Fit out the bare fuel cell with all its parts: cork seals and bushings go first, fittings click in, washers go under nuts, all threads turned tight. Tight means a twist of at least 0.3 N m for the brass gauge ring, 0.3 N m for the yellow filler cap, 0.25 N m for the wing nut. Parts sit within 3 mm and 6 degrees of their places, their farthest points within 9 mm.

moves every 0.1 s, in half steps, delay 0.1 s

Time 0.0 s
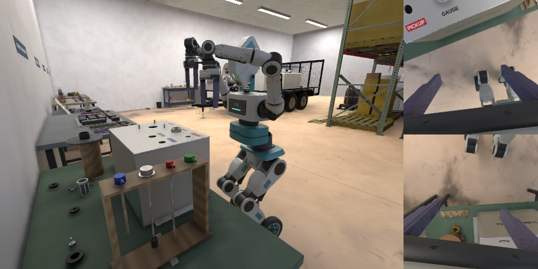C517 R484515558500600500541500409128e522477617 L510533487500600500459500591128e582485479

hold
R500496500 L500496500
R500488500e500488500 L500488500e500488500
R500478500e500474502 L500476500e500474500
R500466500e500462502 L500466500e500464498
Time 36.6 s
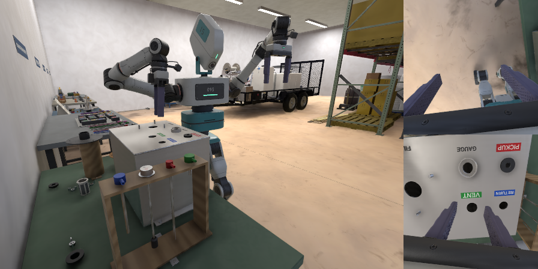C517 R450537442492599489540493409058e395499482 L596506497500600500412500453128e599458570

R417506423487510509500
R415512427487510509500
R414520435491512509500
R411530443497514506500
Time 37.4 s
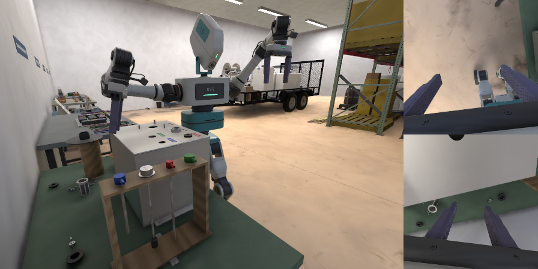C517 R412549420480597489522494403058e388509487 L596506497500600500412500453128e599458570

R416568507515518504500
R417570511517520504500
R417570513517520504500
R419570515517520506500
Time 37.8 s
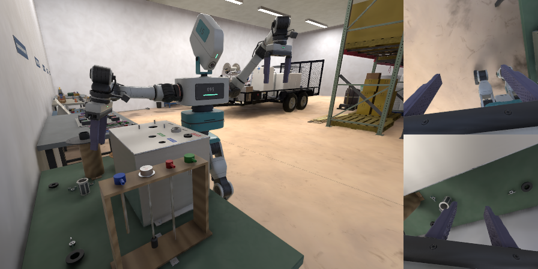C517 R394565422477597505508507401058e386514489 L596506497500600500412500453128e599458570

R419568515517518506500
R419568515517518506500
R419568515515518508500e516496482
R417568515513518511500e519496476
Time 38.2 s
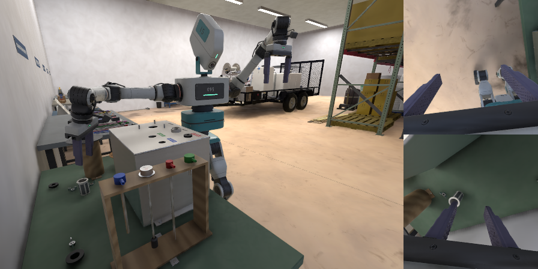C517 R376580425474594521493520402058e389514486 L596506497500600500412500453128e599458570

R418562519511516511500e517510476
R416562525509516511500
R419556529505516511500
R423550531501514512500
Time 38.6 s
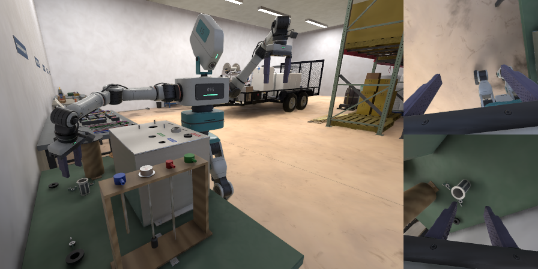C517 R358593430470590532478526406058e393517481 L596506497500600500412500453128e599458570

R427544534499510512500
R428540538497510512500
R428538542493510513500
R428536544492508515500
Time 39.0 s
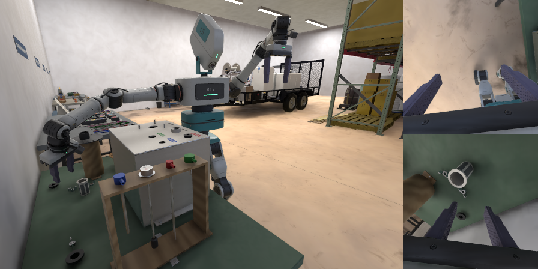C517 R342603439464587533468522408058e390520483 L596506497500600500412500453128e599458570

R431534546492508515500
R431532548489508513500
R431530548489508513500
R431532548489508513500
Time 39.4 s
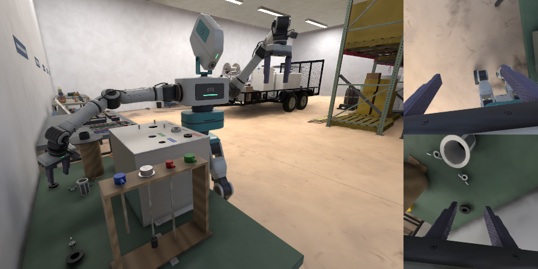C517 R326610449457585529461512409058e384522491 L596506497500600500412500453128e599458570

R431532546489508513500
R434530543489506511500
R448522536493504509500
R465514526495504507500
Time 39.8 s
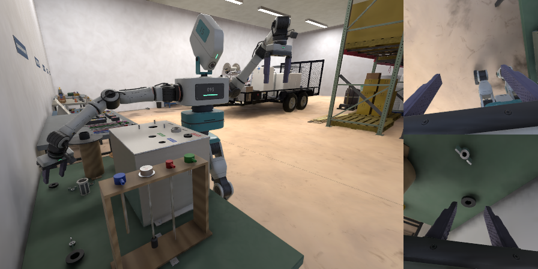C517 R313616458451583526456502410058e382523495 L596506497500600500412500453128e599458570

R483508510496502504500
hold
hold
hold
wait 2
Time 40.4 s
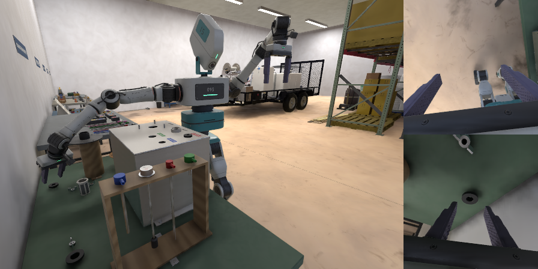C517 R310617460450583525455500411058e382523495 L596506497500600500412500453128e599458570

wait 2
R496512502
R493524507
R489530509
R487532509
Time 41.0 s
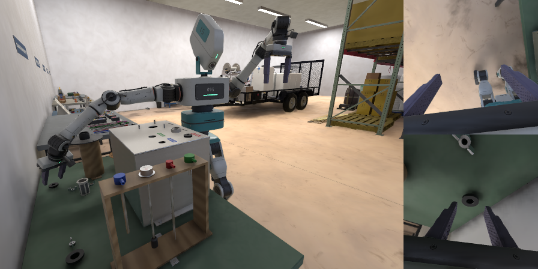C517 R309621461450583525455500411058e384525492 L596506497500600500412500453128e599458570

R489528509e512530485
R491522507e509528493
R492512505e506518495
hold
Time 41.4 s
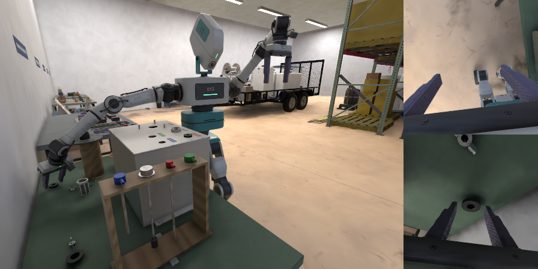C517 R307626463450583525455500411058e387530489 L596506497500600500412500453128e599457570

hold
R500498502500500500460
R500500502500500500460
R500500500500500500460
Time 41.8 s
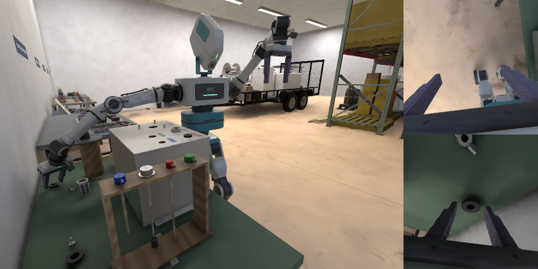C517 R307626462450583525455500411058e387530489 L596506497500600500412500453128e599458570

hold
hold
R500500500500500500460
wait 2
R500484500
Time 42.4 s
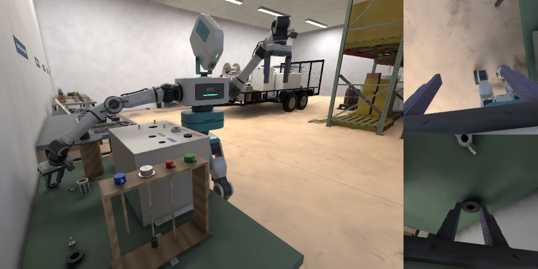C517 R307626462450583525455500411039e387530489 L596506497500600500412500453128e599458570

R502466498
R507448493502500498500
R516440482504498496500
R534438464507496491500
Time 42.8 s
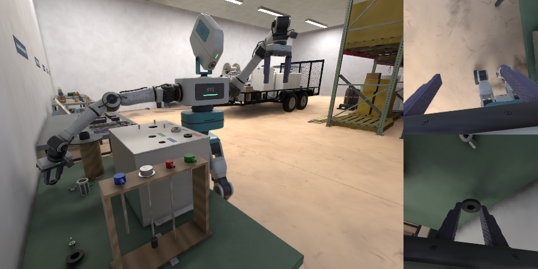C517 R308618461451583526455501411039e383523494 L596506497500600500412500453128e599458570

R555442450509494489500
R572450442511492489500
R580460441513490487500
R586468442512490485500
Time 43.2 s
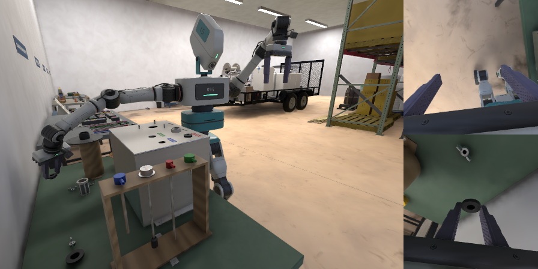C517 R321606450456585528460510409039e384522492 L596506497500600500412500453128e599458570

R588474444512492485500
R588476444510492485500
R590478444510490485500
R591478446510490485500
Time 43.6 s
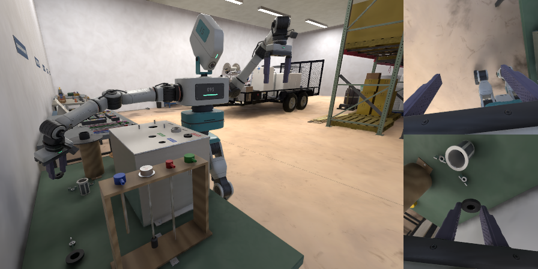C517 R340600438464587533469522408039e392522482 L596506497500600500412500453128e599458570

R591478446510492485500
R589472450507494489500
R588464456502496496500
R582452463498498500500
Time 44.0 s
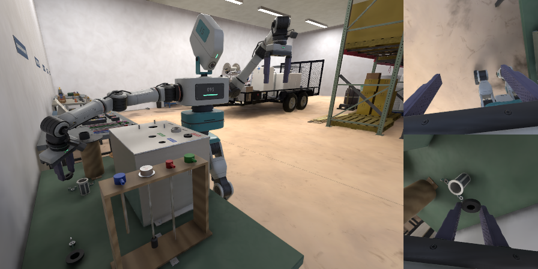C517 R359594427470588536476530408039e401521473 L596506497500600500412500453128e599458570

R579442469496498504500
R578436475495498507500
R574432482495498507500
R573430484494500505500
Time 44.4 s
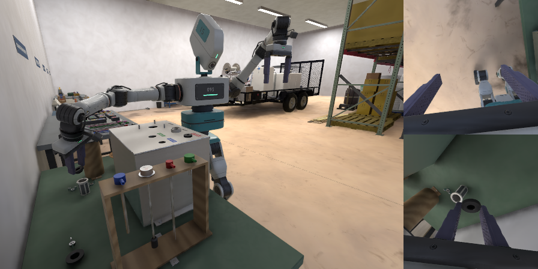C517 R377581420466588532477526406039e401516474 L596506497500600500412500453128e599458570

R575428484495500507500
R575428486495498507500e519470488
R575428488495498507500e525456487
R575430490493498507500e529442487
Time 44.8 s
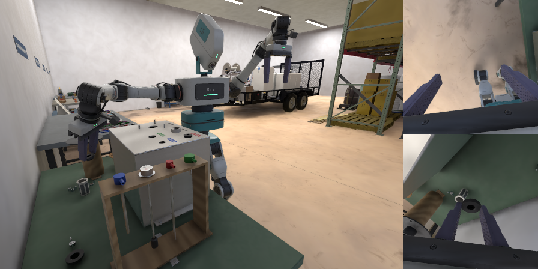C517 R393565417462588528477520405039e404509472 L596506497500600500412500453128e599458570

R577432489493498509500e537434490
R580436491495498509500e545436491
R584442495495498507500e549442491
R590454498493498507500e549450491
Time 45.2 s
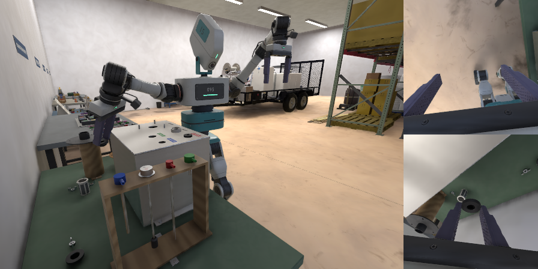C517 R410551415455587522478513403039e413495470 L596506497500600500412500453128e599458570

R597466501493498507500e551460490
R601480505493498507500e553470488
R602494509495500507500e555480488
R602506511494500505500
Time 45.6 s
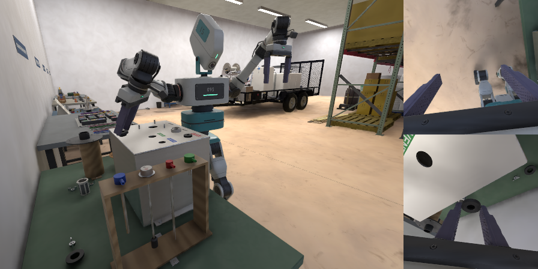C517 R431544416450585517479506403039e425488467 L596506497500600500412500453128e599458570

R602514511494498505500
R596520510494498505500
R585524509496498504500
R565522507496500502500
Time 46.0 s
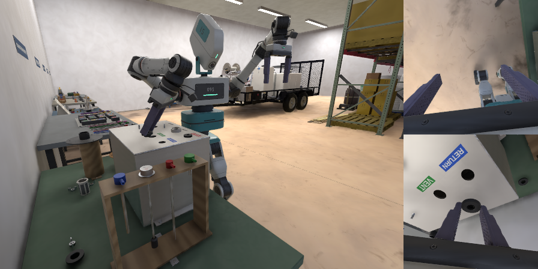C517 R453547419446583513479502402039e439488464 L596506497500600500412500453128e599458570

R543514505498500500500
R521506504
hold
hold
